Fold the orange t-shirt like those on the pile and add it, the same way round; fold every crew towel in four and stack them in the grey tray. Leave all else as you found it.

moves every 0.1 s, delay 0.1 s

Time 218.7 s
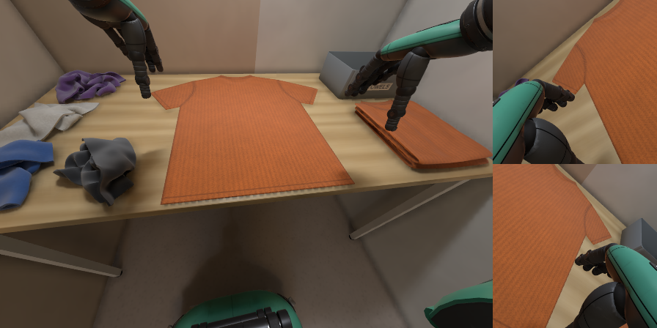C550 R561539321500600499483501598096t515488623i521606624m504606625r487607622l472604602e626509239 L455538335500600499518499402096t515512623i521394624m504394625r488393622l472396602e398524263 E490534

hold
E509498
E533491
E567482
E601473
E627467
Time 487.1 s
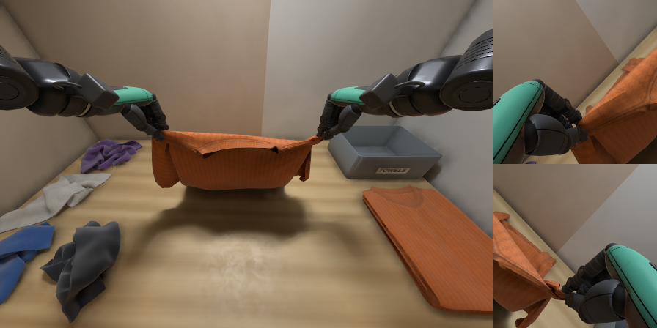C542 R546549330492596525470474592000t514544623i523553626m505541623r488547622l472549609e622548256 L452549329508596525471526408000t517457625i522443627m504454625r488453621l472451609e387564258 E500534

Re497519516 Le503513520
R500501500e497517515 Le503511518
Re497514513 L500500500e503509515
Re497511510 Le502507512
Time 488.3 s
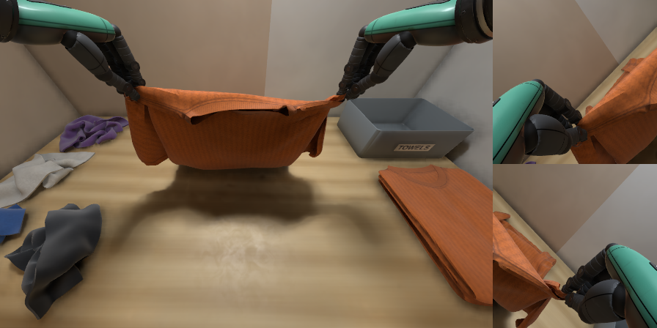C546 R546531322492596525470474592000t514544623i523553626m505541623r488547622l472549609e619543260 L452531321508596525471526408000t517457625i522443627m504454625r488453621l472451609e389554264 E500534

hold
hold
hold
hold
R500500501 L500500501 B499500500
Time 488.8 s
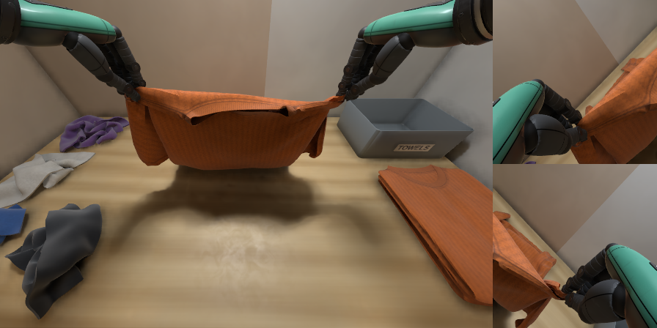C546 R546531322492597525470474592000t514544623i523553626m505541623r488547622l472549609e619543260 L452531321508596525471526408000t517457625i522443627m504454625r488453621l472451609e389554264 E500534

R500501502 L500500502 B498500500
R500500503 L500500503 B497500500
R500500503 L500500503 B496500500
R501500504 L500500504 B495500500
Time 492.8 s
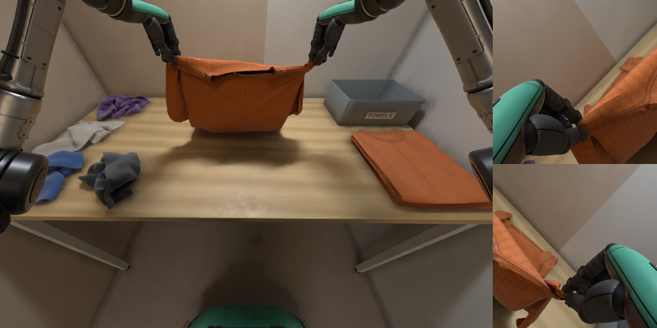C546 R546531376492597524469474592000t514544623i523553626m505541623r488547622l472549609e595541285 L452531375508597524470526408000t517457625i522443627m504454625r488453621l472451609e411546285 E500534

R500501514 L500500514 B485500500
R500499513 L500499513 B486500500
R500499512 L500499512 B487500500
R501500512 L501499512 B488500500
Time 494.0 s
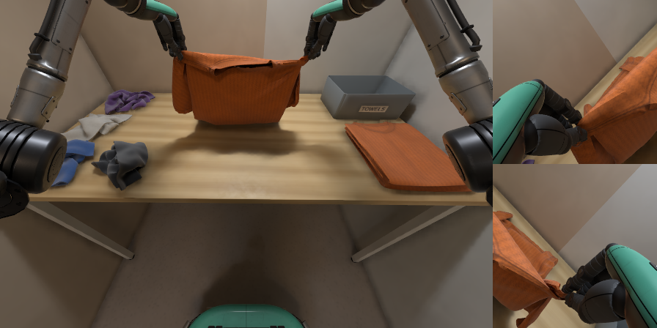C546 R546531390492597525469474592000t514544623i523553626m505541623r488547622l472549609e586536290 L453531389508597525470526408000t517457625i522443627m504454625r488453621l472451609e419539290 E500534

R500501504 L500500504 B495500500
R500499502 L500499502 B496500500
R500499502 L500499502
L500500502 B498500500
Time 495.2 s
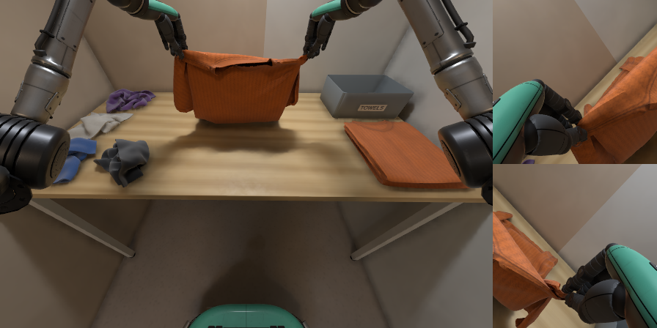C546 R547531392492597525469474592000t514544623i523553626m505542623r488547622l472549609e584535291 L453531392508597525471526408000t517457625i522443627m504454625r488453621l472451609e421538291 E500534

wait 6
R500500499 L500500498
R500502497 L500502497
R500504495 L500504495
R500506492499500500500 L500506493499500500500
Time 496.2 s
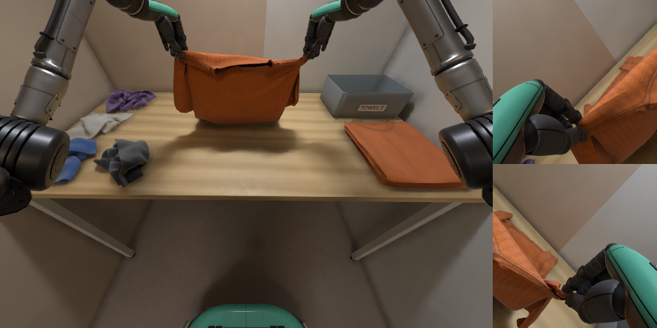C546 R547532391492597525469474592000t514544623i523553626m505542623r488547622l472549609e584535291 L453532391508597525471526408000t517457625i522443627m504454625r488453621l472451609e421538291 E500534

R500509490 L501509490
R501511488499499499500 L500511488498501501500
R501515485498499499500 L500514485
R501516482 L501516482
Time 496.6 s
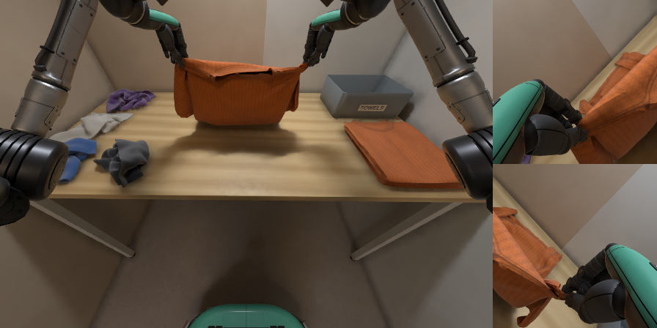C546 R547536387493597524469475592000t514544623i523553626m505542623r488547622l472549609e588539289 L453536387507597523470524408000t517457625i522443627m504454625r488453621l472451609e418542289 E500534

R501519479498500500500 L500520479498500501500
R501521477497500500500 L500521478497501501500
R501522476497499499500 L500522476497501501500
R501523475497499499500 L500523475497501501500
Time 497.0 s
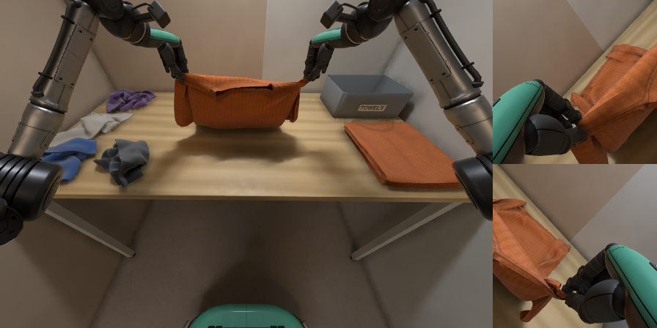C546 R547545378493598521469478592000t514544623i523553626m505542623r488547622l472549609e594546285 L453545378507598521469522408000t517457625i522443627m504454625r488453621l472451609e412550285 E500534

R500523475497499499500 L500523475497501501500
R500523474497499499500 L501522475497501500500
R501522474497499499500 L501522475497501500500
R501522474497499500500 L501523474497501501500
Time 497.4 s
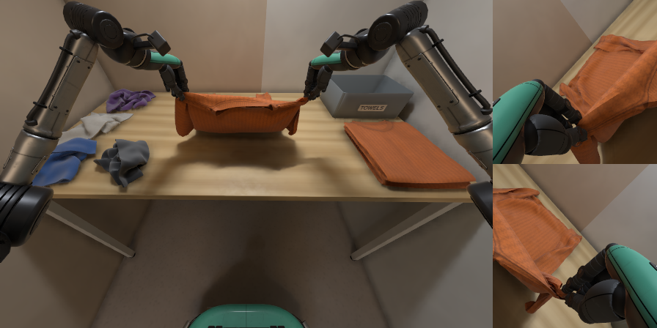C546 R547554368495598518467482593000t514544623i523553626m505542623r488547622l472549609e601552278 L453554368506598518468519407000t517457625i522443627m504454625r488453621l472451609e406558279 E500534

R501522474497499500500 L501523474497501501500
R501523474497499499500e516505482 L500522474497500501500
R501522474497500499500 L500522474497500501500
R501522474497500499500 L500522474497500501500e486507481
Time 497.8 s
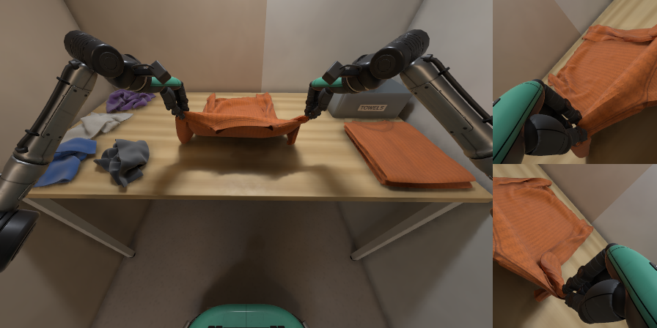C546 R548562359495599515466485593000t514544623i523553626m505542623r488547622l472549609e608556271 L454562358505599515467516407000t517457625i522443627m504454625r488453621l472451609e401564271 E500534

R501521474 L501521474497501501500
R500521473498500499500 L501520473
R500521472497500499500 L501521473498500501500
R501520472 L500521473497500501500
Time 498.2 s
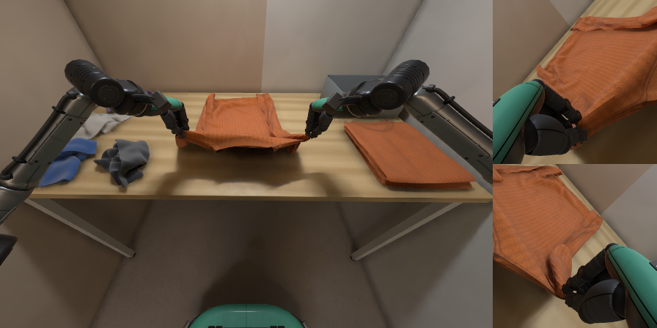C546 R548573346496599511466488593000t514544623i523553626m505542623r488547622l472549609e614557262 L454573346504599512466512407000t517457625i522443627m504454625r488453621l472451609e395567263 E500534

R501520473497500499500 L500521473497500501500
R501521473 L501520472
R500521473497499499500 L501521473498500501500
R501521473 L500521473497500501500
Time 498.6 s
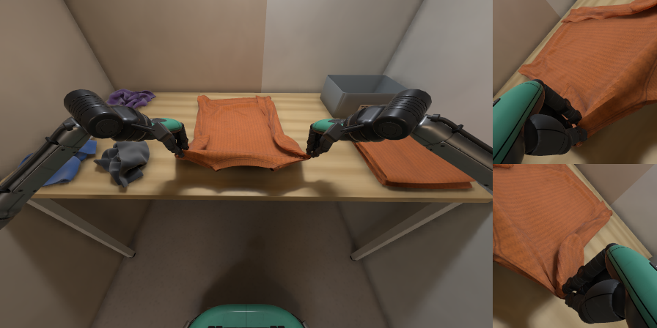C546 R548582335497600508466491594000t514545623i523553627m505542623r488547622l472549609e619557254 L455581335503600509466509406000t517457625i522443627m504454625r488453621l472451609e390569254 E500534

R501521474498500499500 L500521474497500501500
R501521475498500499500 L501520475
R500519477497500499500 L501519478497500501500
R500517480497500499500 L500517481497500501500
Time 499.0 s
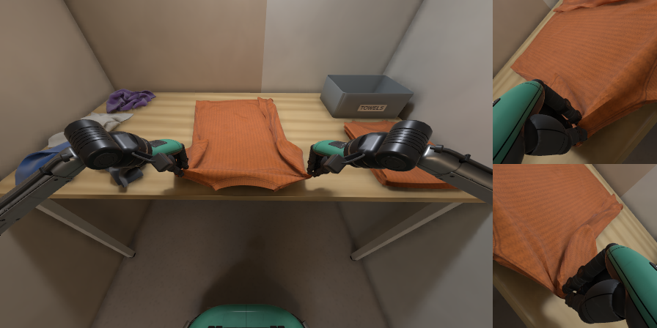C546 R549590324498600506465494594000t514545623i523553627m505542623r488547622l472549609e623555246 L455590324502600506466506406000t517457625i522443627m504454625r488453621l472451609e386569245 E500534

R500515484497500499500 L500515484497500501500
R500513486497500499500 L500513486497500501500
R500510489 L501511489
R501508491498500500500 L500508491498500501500
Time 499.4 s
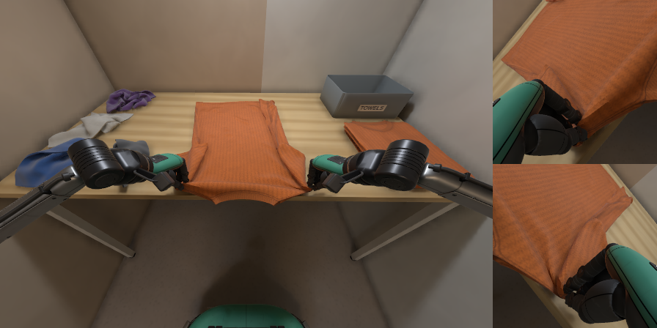C546 R549596318500600502466498594000t514545623i523553627m505542623r488547622l472549609e625553242 L455596317500600502467502406000t518456625i522443627m504454625r488453621l472451609e384568240 E500534

R501506494 L500505494
R500504496 L500503496
L500502498499501500500
hold
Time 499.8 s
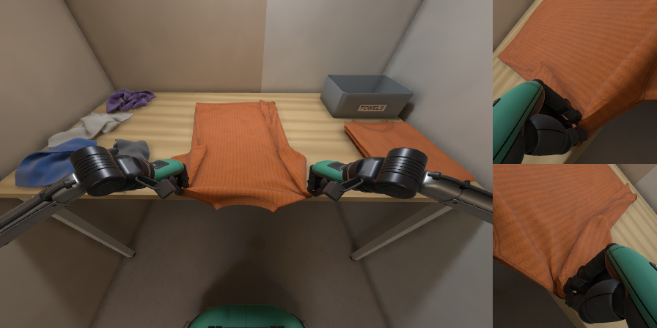C546 R549598315500600500466499594000t514545623i523553627m505542623r488547622l472549609e625552240 L455598315500600501466500406000t518456625i522443627m504454625r488453621l472451609e383567238 E500534

hold
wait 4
R501501502 L499501502
R501503504 L499503504
R502505506 L498505505
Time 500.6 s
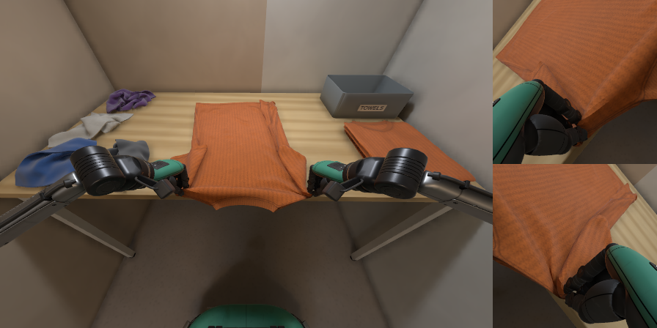C546 R549598315500600500466499594000t514545623i523553627m505542623r488547622l472549609e625552240 L455598315500600500466500406000t518456625i522443627m504454625r488453621l472451609e383567238 E500534

R502505507 L498506506
R502505507 L498505506
R502504506 L499504505
hold
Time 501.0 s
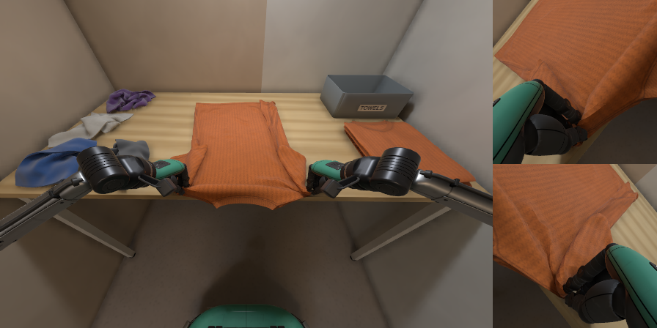C546 R549601318500600500466500594000t514545623i523553627m505542623r488547622l472549609e625554241 L454601318500600500466500406000t518456625i522443627m504454625r488453621l472451609e384568239 E500534

L499501501
R500500500 L499500500
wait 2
Rt507537477 Lt504457473
Rt505528484i496479490m500500498r499505501l499505501 Lt502467481i498522490m501504496r499495501l499495501
Rt502502497i498500497m499515502r499515501l498513501 L499500500t499495495i499503497m500487501r499483502l498484502
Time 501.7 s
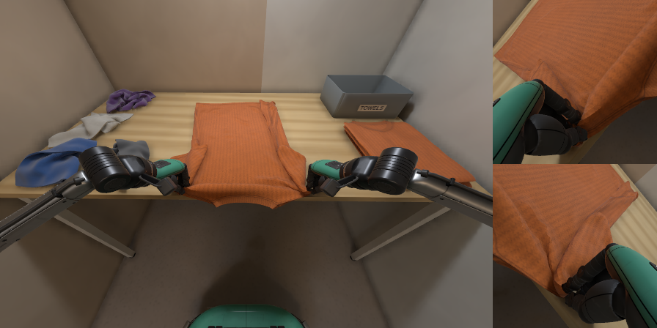C546 R550601319500600500466499594000t514545623i523553627m505542623r488547622l472549609e624554242 L454601318500600500466500406000t518456625i522443627m504454625r488453621l472451609e384569239 E500534

Rt501479501i498518499m499531504r499525501l499524501 Lt498521500i500487498m500471503r500474501l499477501
Rt501471502i499520499m499526504r500519500l501524499 Lt497528500i501484498m500476501r500479500l501478499
Rt500469502i498520499m501515501r501509499 Lt497530501i500482499m501482499r501490499
Rt500487501i499509500m501508500r501507499 Lt499513500i500491500r500494499l501493499
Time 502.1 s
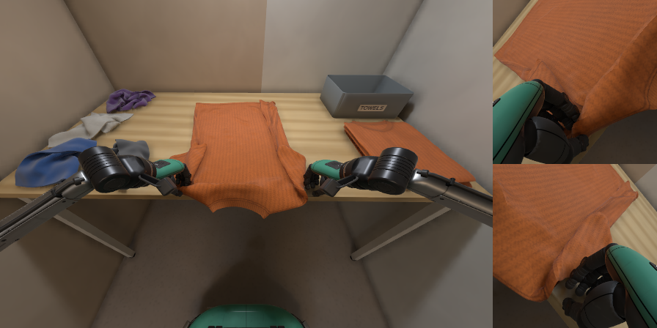C546 R550601319500600500466499594022t515530624i521567626m503567626r486569623l471571611e624554241 L454601318500600500466500406024t516471624i521432625m504430627r487430622l471429610e384568239 E500534

Rt500497500i500502500 Lt500502500i500498500m500497500
Rt500502500m500505500 Lr500497500
Rt500502500r500501500
hold
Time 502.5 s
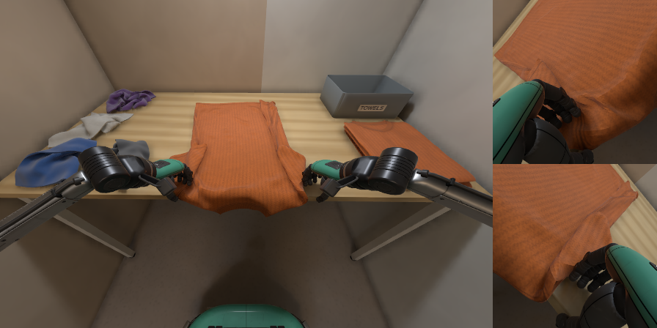C546 R550601319500600500466499594043t515517624i521576625m504574626r487576622l472578609e624554241 L454601318500600500466500406044t515483624i521424625m504424625r487425621l472422609e384568239 E500534

R501499500
L499499500
R502499500 L498499500
R502499500 L498499500
R502499500 L498499500
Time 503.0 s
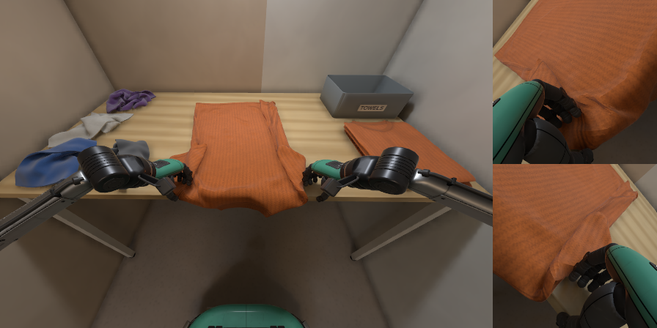C546 R550601319500600500466499594042t515518624i521576625m504575625r487576622l472578609e625554241 L453601318500600500466500406043t515482624i521424625m504424625r487424622l472422609e383568238 E500534

R502499500 L498499500
R502499500 L498499500
R502499500 L498499499
R502498500 L498499499
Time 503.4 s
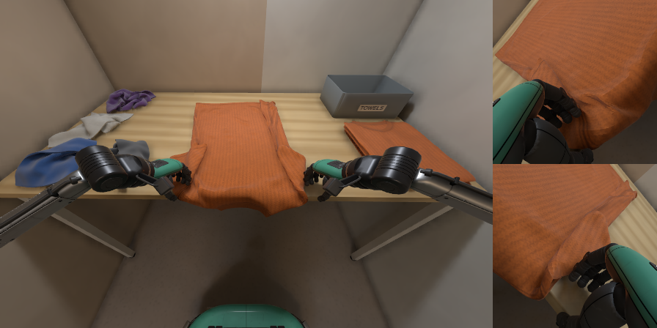C546 R551601319500600500466499594042t515518624i521576625m504575625r487576622l472578609e625553241 L453601319500600500466500406043t515482624i521424625m504424625r487424622l472422609e383567238 E500534

R502498500 L498499500
R502499500 L498498500
L498499500
R501499499 L499499500
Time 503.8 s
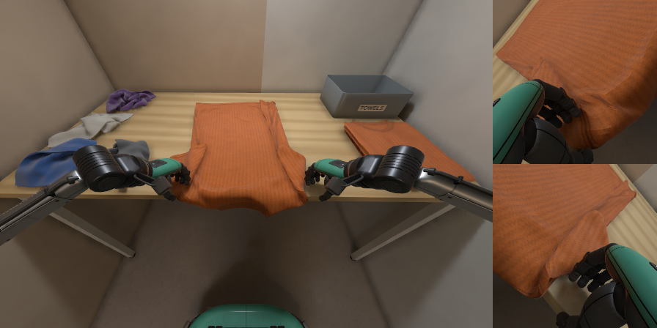C546 R552600319500600501466499594042t515518624i521576625m504575625r487576622l472578609e625552240 L452600318500600500466500406043t515482624i521424625m504424625r487424622l472422609e383567238 E500534

R501499499
hold
hold
hold
R501496500 L499496500
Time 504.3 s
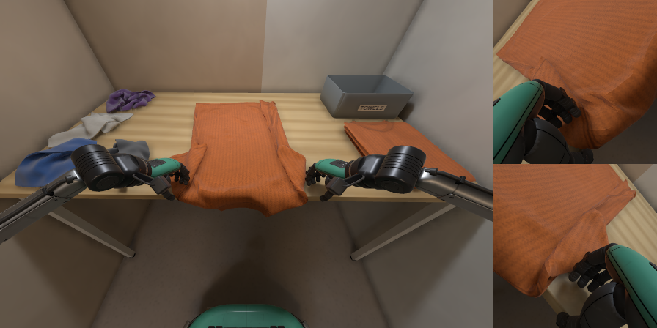C546 R552600319500600500466499594042t515518624i521576625m504575625r487576622l472578609e625552240 L451600318500600500466500406043t515482624i521424625m504424625r487424622l472422609e382566238 E500534

R502492500 L498492500
R504484501 L497485500
R505478501 L496479500
R505474502 L495474501
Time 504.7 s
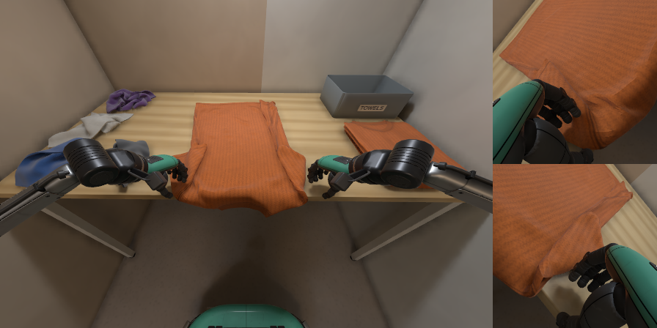C546 R553596319500600500466499594042t515518624i521576625m504575625r487576622l472578609e626550240 L451596318500600500466500406043t515482624i521424625m504424625r487424622l472422609e382565238 E500534

R504475503500499500500 L494474503
R502479507499496500500 L495479506500504500500
R500484511499492500500 L496484510500508500500
R499488517500491500500 L497488515500510500500
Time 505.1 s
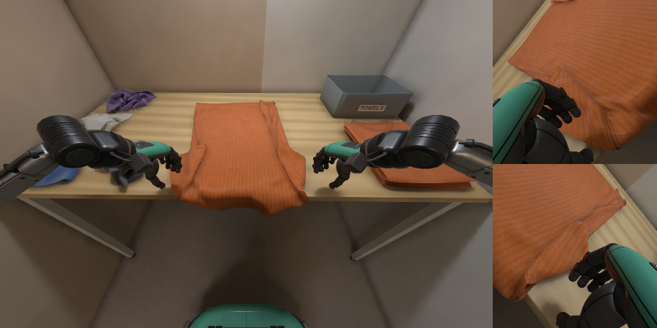C546 R555587322500600500462500593042t515518624i521576625m504575625r487576622l472578609e626548241 L448587320500600500462500407043t515482624i521424625m504424625r487424622l472422609e381562240 E500534

R499489522500491500500 L497489520500510500500
R499490527500491500500 L498490526500510500500
R498491532500491500500e486512527 L497491531500509500500
R497493537501491500500 L497492535500509500500
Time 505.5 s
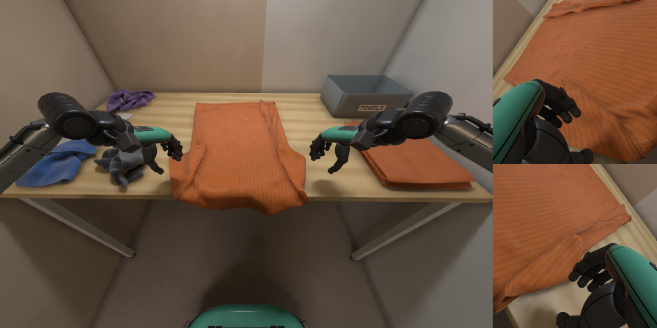C546 R554582331500600500450500587042t515518624i521576625m504575625r487576622l472578609e623553248 L447583329500600500449500414043t515482624i521424625m504424625r487424622l472422609e384564247 E500534

R496494541501491500500 L498493539500510499500
R496495544500492500500 L498495542500510500500
R495496546500492500500 L498496544501509500500
R495498542501493500500 L498498540501508500500
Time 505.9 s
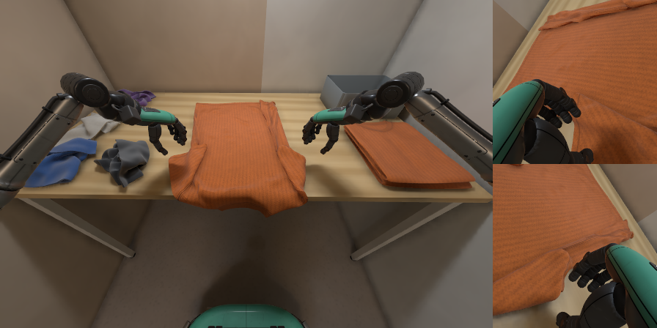C546 R553580346500600499441500581042t515518624i521576625m504575625r487576622l472578609e614558262 L446580344500600499439499421043t515482624i521424625m504424625r487424622l472422609e392566260 E500534

R495499536501494500500 L499499534501506500500
R497499525 L499499524501504500500
R498499515501498499500 L500499515501502500500
R500499507 L500499506
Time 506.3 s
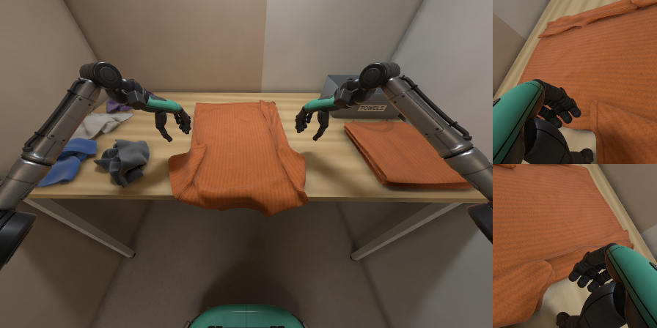C546 R550580361500600499434501575042t515518624i521576625m504575625r487576622l472578609e604558273 L446580358500600499432500427043t515482624i521424625m504424625r487424622l472422609e400564270 E500534

L500499502
hold
hold
hold
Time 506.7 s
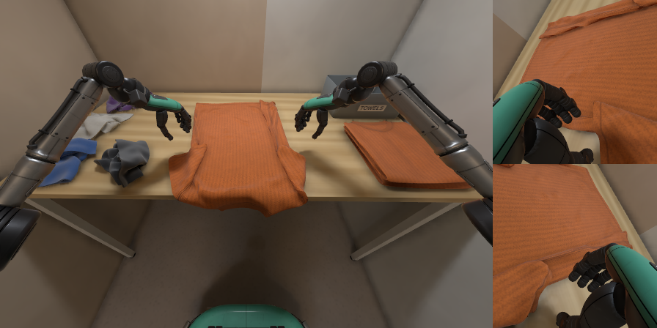C546 R551580363500600500434500575042t515518624i521576625m504575625r487576622l472578609e602558275 L446580360500600500432500427043t515482624i521424625m504424625r487424622l472422609e401563272 E500534

B502500500
B507501500
B512502500
B517503500
B521503500
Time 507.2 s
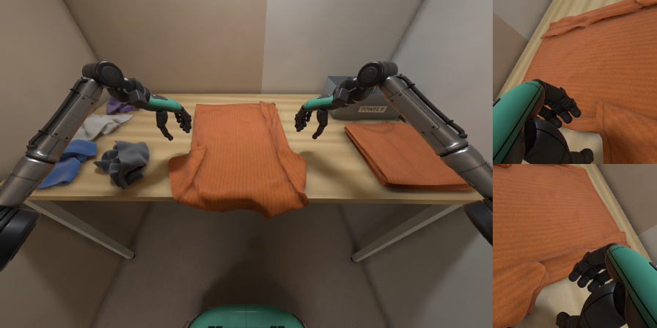C546 R551579363500600500434500575042t515518624i521576625m504575625r487576622l472578609e602558276 L446579360500600500432500427043t515482624i521424625m504424625r487424622l472422609e401564273 E500534

B525503500
B528504500
R500500500 B532505500
B535505499
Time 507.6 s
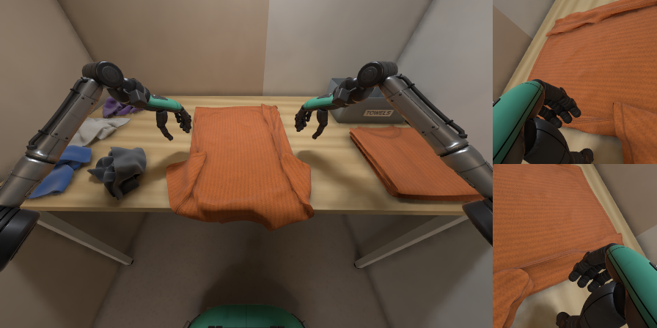C546 R551580363500600500434500575042t515518624i521576625m504575625r487576622l472578609e602558275 L446580360500600500432500427043t515482624i521424625m504424625r487424622l472422609e401563272 E500534

B537505499
B539505500
B540506500
B540506500
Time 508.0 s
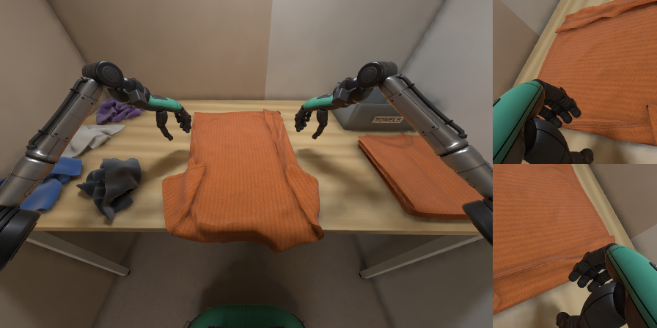C546 R551580363500600500434500575042t515518624i521576625m504575625r487576622l472578609e602558275 L446580360500600500432500427043t515482624i521424625m504424625r487424622l472422609e401563272 E500534

B539506500
B538505500
B536505499
B533505500
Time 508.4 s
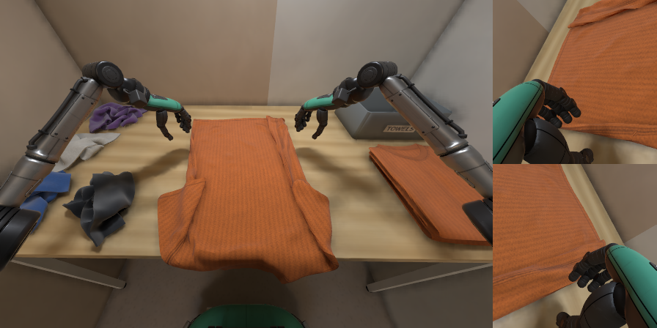C546 R551580363500600500434500575042t515518624i521576625m504575625r487576622l472578609e603558275 L446580360500600500432500427043t515482624i521424625m504424625r487424622l472422609e401563271 E500534

B531504500
B527504500
B523503500
B519503500
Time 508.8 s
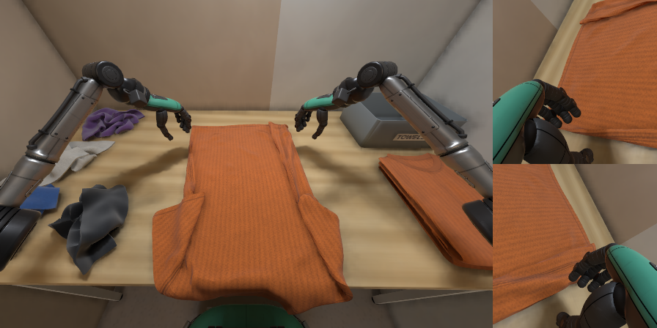C546 R551580363500600500434500575042t515518624i521576625m504575625r487576622l472578609e603558274 L446580360500600500432500427043t515482624i521424625m504424625r487424622l472422609e401563271 E500534

B515502500
B509501500
hold
hold
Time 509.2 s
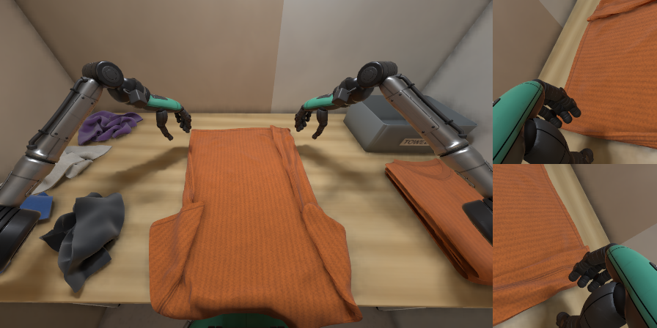C546 R551580363500600500434501575042t515518624i521576625m504575625r487576622l472578609e603558274 L446580360500600500432500427043t515482624i521424625m504424625r487424622l472422609e401563271 E500534

hold
hold
hold
hold
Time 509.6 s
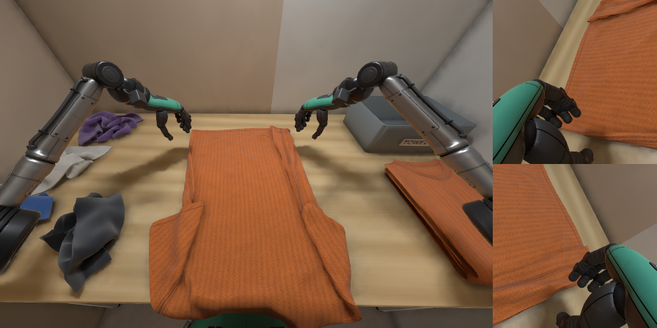C546 R551580363500600500434500575042t515518624i521576625m504575625r487576622l472578609e602558275 L446580360500600500432500427043t515482624i521424625m504424625r487424622l472422609e401563272 E500534

hold
hold
R499499503502500499500 L500499503502500501500
R498498507503499497500 L500498507503500503500
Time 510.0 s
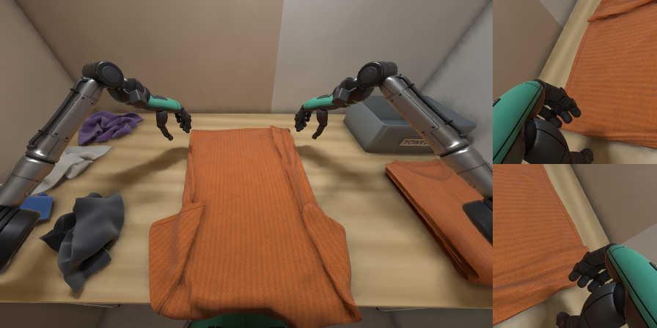C546 R551580363500600500434500575042t515518624i521576625m504575625r487576622l472578609e602558275 L446580360500600500432500427043t515482624i521424625m504424625r487424622l472422609e401563272 E500534

R495496514506498495500 L501496514506501505500
R494494521509497493500 L502494520509501508500
R493494526512496491500 L503494525512502509500
R493493528513496490500 L502493528513502510500
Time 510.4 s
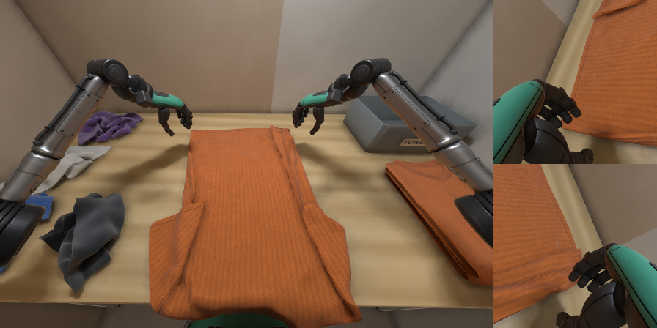C546 R549578368507599508432499573042t515518624i521576625m504575625r487576622l472578609e600557278 L446578365493599508431501428043t515482624i521424625m504424625r487424622l472422609e403562274 E500534

R492494528514496490500 L502493528513502510500
R491493528514496490500 L502493528513501511500
R492493528513496490500 L502493528513501511500
R492493529513496490500 L502493528513501510500
